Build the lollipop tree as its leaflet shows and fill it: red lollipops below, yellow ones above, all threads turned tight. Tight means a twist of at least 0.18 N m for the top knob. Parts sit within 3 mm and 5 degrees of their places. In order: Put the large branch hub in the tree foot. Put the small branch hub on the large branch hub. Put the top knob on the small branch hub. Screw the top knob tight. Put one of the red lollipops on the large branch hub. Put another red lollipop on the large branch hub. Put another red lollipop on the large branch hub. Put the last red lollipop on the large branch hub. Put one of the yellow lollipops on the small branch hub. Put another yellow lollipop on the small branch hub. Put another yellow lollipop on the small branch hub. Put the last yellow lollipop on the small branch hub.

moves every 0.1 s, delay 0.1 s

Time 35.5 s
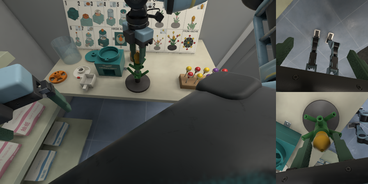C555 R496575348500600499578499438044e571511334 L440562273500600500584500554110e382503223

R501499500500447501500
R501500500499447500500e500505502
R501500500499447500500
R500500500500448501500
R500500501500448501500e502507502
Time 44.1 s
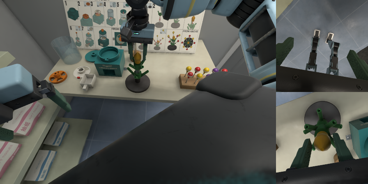C555 R496575348500600499400500497044e572524337 L440562274500600500584500554110e382503223

hold
R500500500
R500500500500500500500
hold
R500500500500500500480
hold
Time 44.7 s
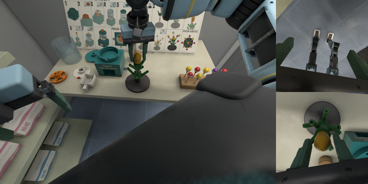C555 R496575348500600499402500479040e572524337 L440562274500600500584500554110e382503223

hold
hold
R501500500500504500500
R501500500500522499500e500496499
R501500500500541499504
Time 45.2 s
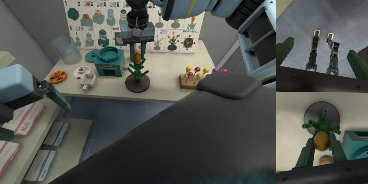C555 R496575348500600499400500492031e572524337 L440562274500600500584500554110e382503223

R501501500500551499500e499495499
R501501500500553498500
R501502500500553498500e499495499
R501502500500552498500
R501502500500552498500e497494499
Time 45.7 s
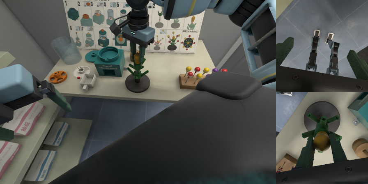C555 R496575348499600500437499577031e573521337 L440562273500600500584500554110e382503223

R500503500499552498500
R500503500499553498500
R500503500499553498500e497494499
R500503500499553498500
R500503500499552498500
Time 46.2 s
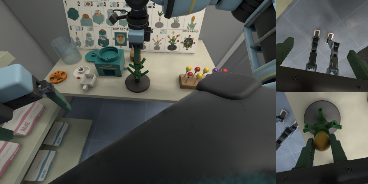C555 R496575348500600500529500596031e572518336 L440562274500600500584500554110e382503223

R500503500499552499500e497495499
R500503500499552499500
R500503500499553499500
R500503500499553499500e499493498
R500503500500552498500
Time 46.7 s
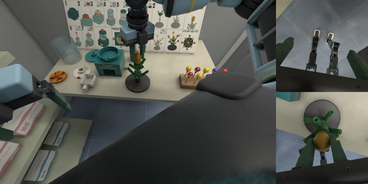C555 R496575348500600499596500529031e572515335 L440562273500600500584500554110e382503223

R500503500500553498500
R500503500499553498500e498493498
R500503500499552498500
R500503500500552498500
R500503500500553498500
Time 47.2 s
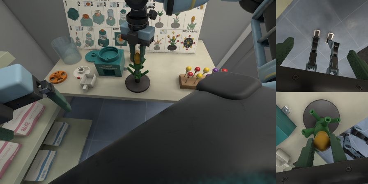C555 R496575348500600499577500437031e571512334 L440562274500600500584500554110e382503223

R500503500499553498500e498491497
R500503500499549498500
R500503500499530498500
R500503500499511498500
R500503500499502499500
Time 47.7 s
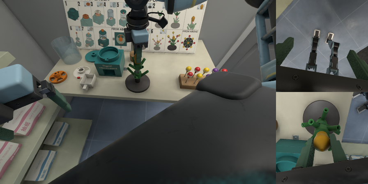C555 R496575348500600499522499402031e571509333 L440562274500600500584500554110e382503223

hold
R500503500499500499513
hold
hold
hold
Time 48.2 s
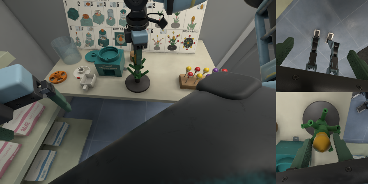C555 R496576348501600499521499402044e570509333 L440562273500600500584500554110e382503223

R500499499500496500500
R500499500500478501500
R500499500500458501500
R500499501500449501500e501506502
R500499500499447501500
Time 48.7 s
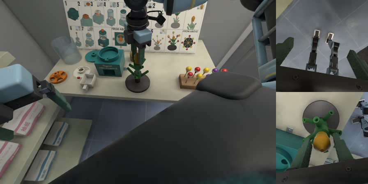C555 R496576348500600499567499425044e571511334 L440562273500600500584500554110e382503223

R500499500499447501500e500505502
R500500500500448501500
R500500501500448501500
R500500500500447501500e500506502
R500499500500447501500
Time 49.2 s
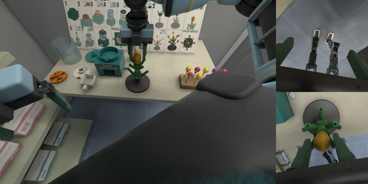C555 R496576348501600499599499514044e571515335 L440562274500600500584500554110e382503223

R500499500500448501500
R501501500500448501500e500504501
R500501501500448501500
R500499500500447501500
R500499500500447501500e499506502
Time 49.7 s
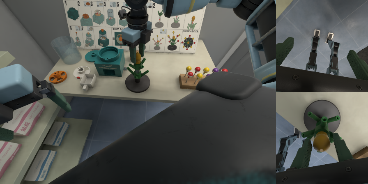C555 R496575348500600500543500590044e572518336 L440562273500600500584500554110e382503223

R500501500500448500500
R500501500500448501500e500504501
R500501500499447501500
R500499500500448501500e500504501
R500500500500448501500
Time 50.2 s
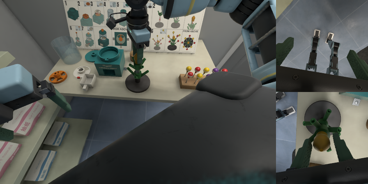C555 R496575348500600499449501586044e572521337 L440562273500600500584500554110e382503223

R500500500500447501500e500504501
R501501500500447501500
R500499500500448501500e499504501
R500500500500448501500
R500500500500451501500e500501500
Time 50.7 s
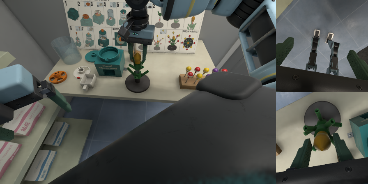C555 R496575348500600499400500506044e572524337 L440562273500600500584500554110e382503223

R500500501500469500500
hold
R500500500
R500501500500500500500
R500500500
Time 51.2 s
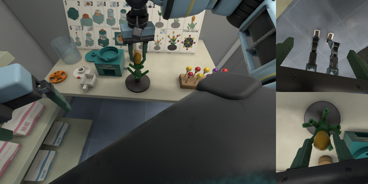C555 R496575348500600499402500478044e572523337 L440561273500600500584500554110e382503223

hold
R500500500500500500480
hold
hold
hold
R501500500500504500500
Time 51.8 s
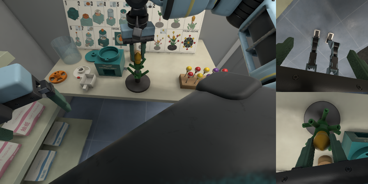C555 R496575348500600499402500478031e572523337 L440561273500600500584500554110e382503223

R500500500500522500500
R500501500500542499504
R500501500500551499500e501496499
R500502500500552499500
R500502500500553498500
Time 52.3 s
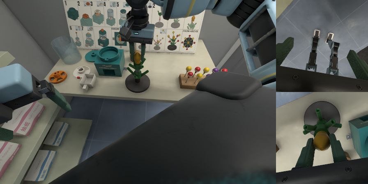C555 R496575348499600499407500538031e572523337 L440562274500600500584500554110e382503223

R500502500500553498500e499495499
R500503500500552498500
R500503500500552498500e497494499
R499503500499553498500
R499503500499553498500
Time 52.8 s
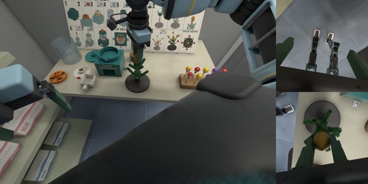C555 R496575348500600500480500598031e572520337 L440562273500600500584500554110e382503223

R499503501499553498500e497494499
R499503501499552499500
R499503501500552499500
R499503501500553499500e498495499
R499503501500553499500
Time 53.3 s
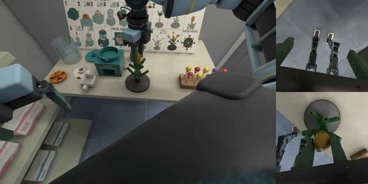C555 R496575348500600500571500571031e572517336 L440562273500600500584500554110e382503223

R499503501500553498500e498492498
R499503501500553498500
R500503501500553498500
R500503501500553498500e498493498
R500503501500553498500
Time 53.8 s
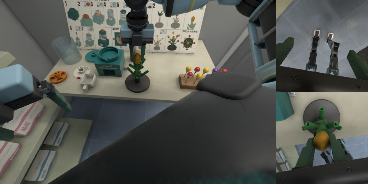C555 R496575348500600499598500480031e572514335 L440562274500600500584500554110e382503223

R500503501500552498500
R500503501500553498500e497493498
R500503501499553498500
R500503501499549498500
R500503500499531498500
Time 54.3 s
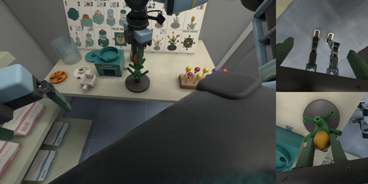C555 R496576348499600499538500408031e571511334 L440562274500600500584500554110e382503223

hold
hold
hold
R501503500499500499513
hold
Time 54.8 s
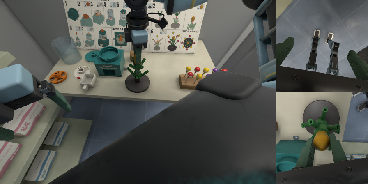C555 R496576348499600499520499402032e571510334 L440562274500600500584500554110e382503223

hold
hold
R499499500500487500500e499497499
R500499500500467500500
R500499500500453501500
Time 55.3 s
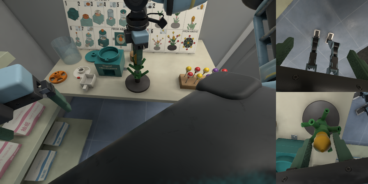C555 R496576348501600499542499409044e571510334 L440562273500600500584500554110e382503223

R500500500500448501500e501506502
R500500500500447501500
R500499500500448501500
R500499500499448501500e501506502
R501499500499447500500
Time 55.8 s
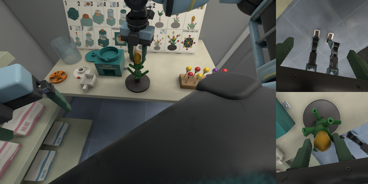C555 R496576348501600499599499483044e571514335 L440562273500600500584500554110e382503223

R500499500500447501500
R500500500500448501500e500506502
R500500500500448501500
R500500500500447501500e501504501
R500501501500447501500
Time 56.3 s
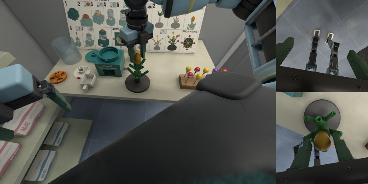C555 R496576348501600499568500573044e572518336 L440562274500600500584500554110e382503223

R500500501500447501500e500504501
R500500500499448501500
R500500500500448501500
R500500500500447501500e501504501
R500500500500447500500
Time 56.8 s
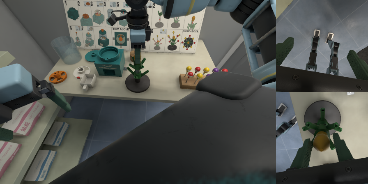C555 R496575348500600499477501597044e572520337 L440562273500600500584500554110e382503223

R500500500500448501500
R500501500500448501500e501505501
R501500500500447501500
R500500500500447501500e501501500
R500501500500448501500
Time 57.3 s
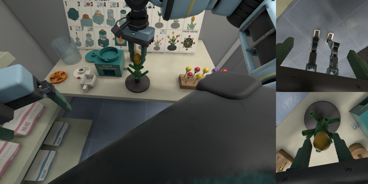C555 R496576348500600499406500535044e572523337 L440562274500600500584500554110e382503223

R500499500500448501500
R500500500500459500500
R500500500500480500500
hold
hold
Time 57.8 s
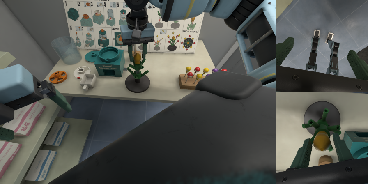C555 R496576348500600499402500479044e572525338 L440562274500600500584500554110e382503223

hold
R500500500500500500480
hold
hold
hold
R500500500500512500500e500497499
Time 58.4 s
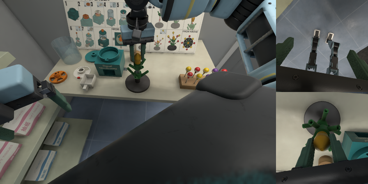C555 R496576348500600499402500479031e572525338 L440562274500600500584500554110e382503223

R500501500500533500500
R500501500500547499504e500496499
R500502500500552499500
R500502500500553499500e500496499
R500502500500552498500
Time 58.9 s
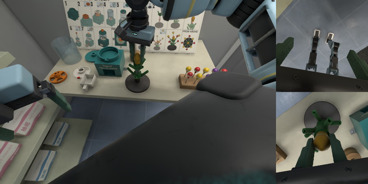C555 R496575348499600500417500556031e573523337 L440562274500600500584500554110e382503223

R500503500500552498500e498494499
R500503500500553498500
R500503500499553498500
R500503500499552498500e498495499
R500503500499552498500
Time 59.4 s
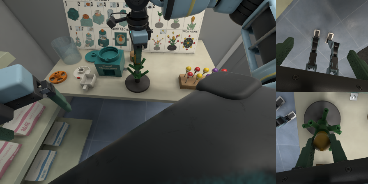C555 R496575348500600500500500600031e572520336 L440562273500600500584500554110e382503223

R500503500499552498500
R500503500499553499500e498495499
R500503500500553499500
R500503500500553499500
R500503500499552498500e498495499
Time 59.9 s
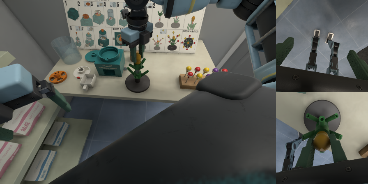C555 R496575348500600500583500555031e572517336 L440562273500600500584500554110e382503223

R500503500499552498500
R500503500500553498500
R500503500500553498500e498493498
R500503500500552498500
R500503500500552498500
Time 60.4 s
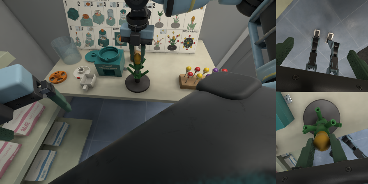C555 R496575348500600499592500462031e572514335 L440562273500600500584500554110e382503223

R500503500500552498500e497493498
R500503500500553498500
R500503500499553498500
R500503500499541498500e496493498
R500503500499520498500
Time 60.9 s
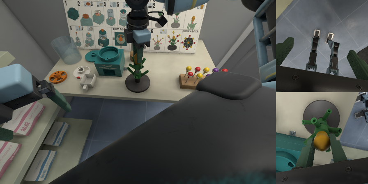C555 R496575348499600500526500403031e571510333 L440562273500600500584500554110e382503223

hold
hold
R500503500499500499513
hold
hold
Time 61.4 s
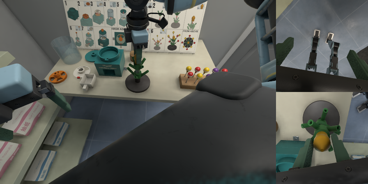C555 R496576348500600499521499402044e571510333 L440561273500600500584500554110e382503223

hold
R500500499500496500500
R500500500500478500500
R500499500500458501500
R500499501499449501500e501505502
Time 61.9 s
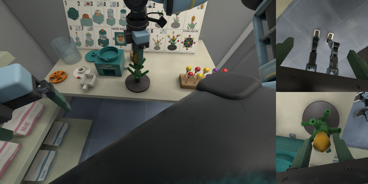C555 R496576348501600499551499414044e571512334 L440561273500600500584500554110e382503223

R500499500499448501500
R500499500500447501500
R500500500500447501500e502507502
R501499501500447501500
R501499501500448501500e502504501
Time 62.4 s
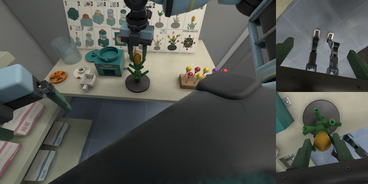C555 R496576348501600499600499495044e571515335 L440562273500600500584500554110e382503223

R500500500500448501500
R500500500500447501500
R500501500499447501500e499506502
R500500500499448501500
R500500500500448501500
